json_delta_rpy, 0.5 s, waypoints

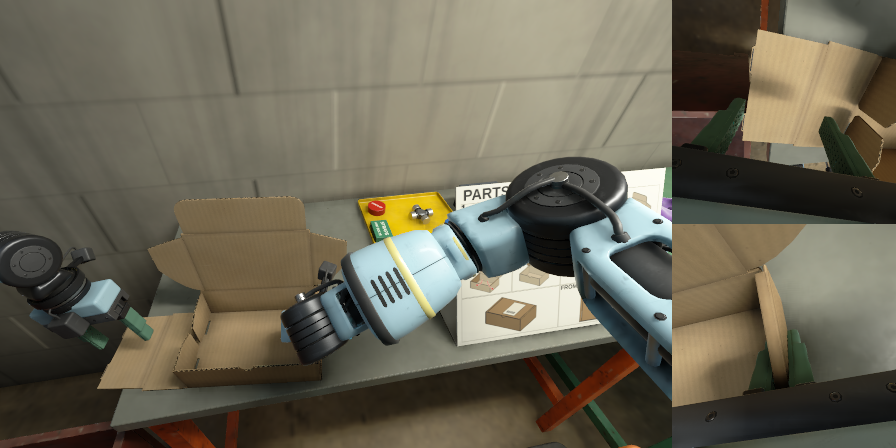R 514 -39 26, 55 -6 -83, -12 -99 -1, 9. L 531 308 53, -2 -21 -98, -11 -97 22, 79. Base. Head -10 40. Camera 183 -15 552, 76 -13 -64, -17 -98 0

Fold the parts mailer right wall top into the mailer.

{"right": {"position": {"x": 1.3, "y": -2.9, "z": -3.2}, "rotation": {"roll": 3.3, "pitch": -1.6, "yaw": 0.0}, "grip": 0.00}, "left": {"position": {"x": 4.4, "y": 4.5, "z": -9.5}, "rotation": {"roll": -4.4, "pitch": 0.6, "yaw": -0.6}}, "head": {"pan": 0.2, "tilt": 0.0}}
